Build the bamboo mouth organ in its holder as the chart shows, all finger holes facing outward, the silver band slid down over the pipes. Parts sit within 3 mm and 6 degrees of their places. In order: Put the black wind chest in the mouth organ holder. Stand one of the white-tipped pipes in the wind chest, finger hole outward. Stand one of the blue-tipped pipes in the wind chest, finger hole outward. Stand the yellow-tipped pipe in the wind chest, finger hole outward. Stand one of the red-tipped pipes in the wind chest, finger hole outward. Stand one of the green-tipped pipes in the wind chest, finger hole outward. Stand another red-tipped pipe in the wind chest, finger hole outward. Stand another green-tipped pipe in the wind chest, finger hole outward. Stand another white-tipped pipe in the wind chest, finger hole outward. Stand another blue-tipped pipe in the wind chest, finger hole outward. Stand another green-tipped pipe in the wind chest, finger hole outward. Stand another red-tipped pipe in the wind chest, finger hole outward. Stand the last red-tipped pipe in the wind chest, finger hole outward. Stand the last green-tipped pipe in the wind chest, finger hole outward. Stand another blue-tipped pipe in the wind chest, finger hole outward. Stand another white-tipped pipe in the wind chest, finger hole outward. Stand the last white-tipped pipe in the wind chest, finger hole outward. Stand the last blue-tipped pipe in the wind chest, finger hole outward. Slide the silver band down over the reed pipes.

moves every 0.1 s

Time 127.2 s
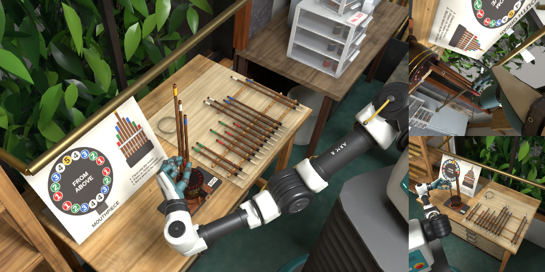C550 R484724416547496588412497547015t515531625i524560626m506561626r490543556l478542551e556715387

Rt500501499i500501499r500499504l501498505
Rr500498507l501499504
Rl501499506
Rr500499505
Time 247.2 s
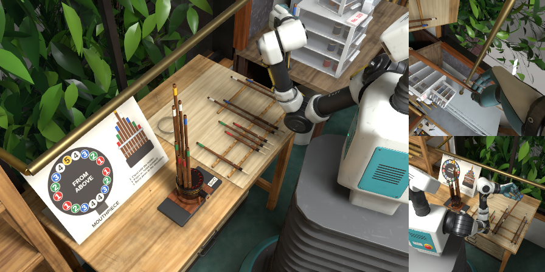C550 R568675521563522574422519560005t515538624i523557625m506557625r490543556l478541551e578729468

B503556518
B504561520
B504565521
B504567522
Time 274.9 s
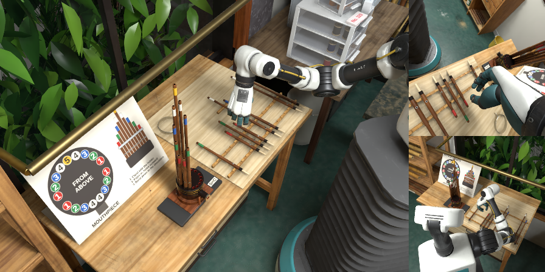C550 R531746482504596527477527407013t514533625i523561625m506561625r490541566l478539559e603724502

R469525530505522495500
R471526531506522496500
R475528530506521497500
R481528529506518498500
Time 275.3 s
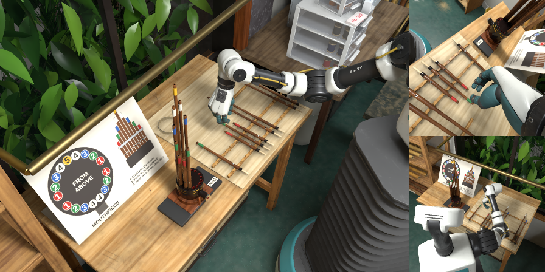C550 R519758495520593530452536420013t514533625i523561625m506561625r490541566l478539559e595722495

R490523520504512500500
R498517510502505501500
R502511504
R502505501
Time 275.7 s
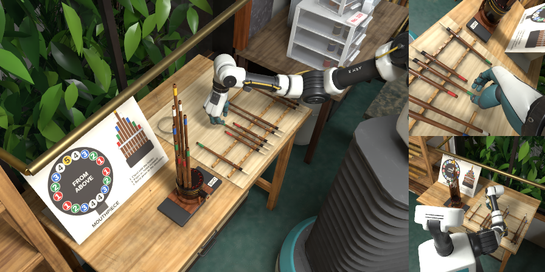C550 R517766501524592530444539427013t514533625i523561625m506561625r490541566l478539559e594722494

hold
R501499499
hold
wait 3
R501498500
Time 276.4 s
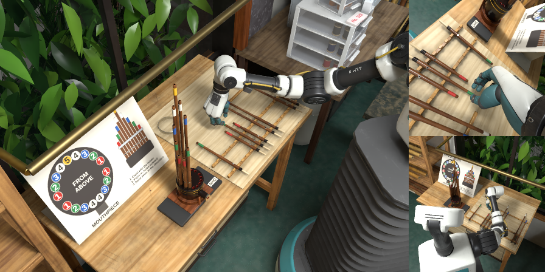C550 R517767501524592531444539427013t514533625i523561625m506561625r490541566l478539559e594722494

R502497501
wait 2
R501498499
hold
R500502499
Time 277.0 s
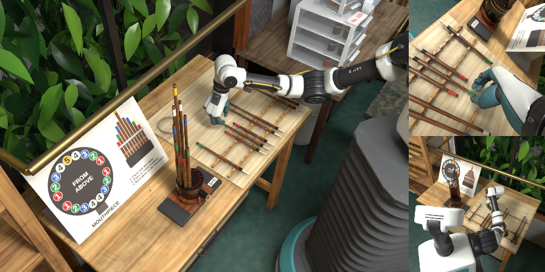C550 R517767501524592531444539427013t514533625i523561625m506561625r490541566l478539559e594722495

R500508501
R500514502
R500515502501500500500
R501514502
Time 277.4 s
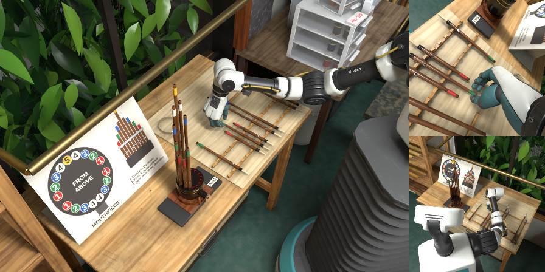C550 R516772502524592531444539427013t514533625i523561625m506561625r490541566l478539559e594722493

R502512501
R503508501
R503504501
R502501500
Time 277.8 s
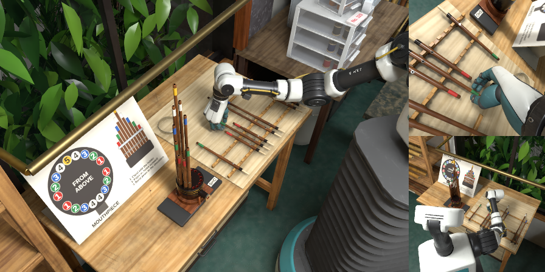C550 R517777503524592531444540427013t514533625i523561625m506561625r490541566l478539559e594723493

hold
R501498499
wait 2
Rt501506500i500496500m500496500
hold
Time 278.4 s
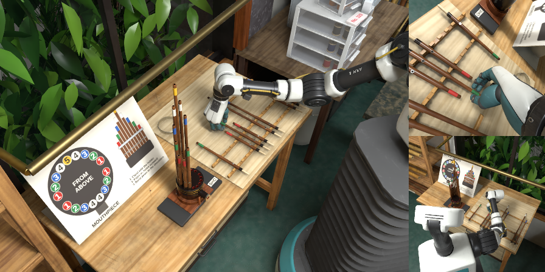C550 R517777503524592531444539427012t515534625i523560625m506561625r490541566l478539559e594723493

Ri500496500m500495500
Rt500500499m501500500
Rt500506498m500498499
Rt501512496i499497499m500496498r500500497l501500498
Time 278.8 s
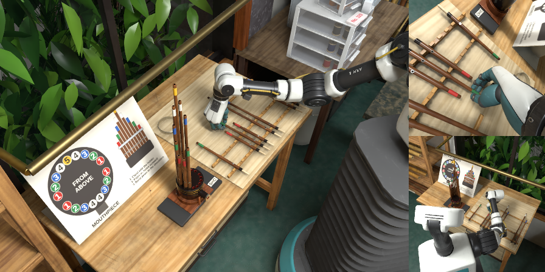C550 R517777503524592531444540427007t515536624i524558625m507558625r490541566l478539559e594723493

Rt501516495i499495498m499494497
Rt502514495r500500497l501500497
Ri499493498m499493497r500500497
Rl501500498
